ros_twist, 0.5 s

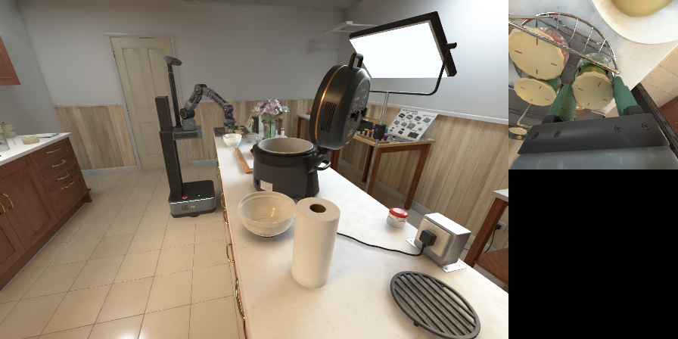R 441 -343 104, 0 0 -100, -82 -57 0, 60. Base. Camera 204 -2320 545, 21 89 -40, 97 -24 -1

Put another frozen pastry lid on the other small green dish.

twist: {linear: {x: 0.001, y: -0.002, z: -0.041}, angular: {x: -0.02, y: 0.01, z: 0.00}}
gripper: {position: 0.077}
cmd_vel: {linear: {x: 0.000, y: 0.000}, angular: {z: 0.000}}
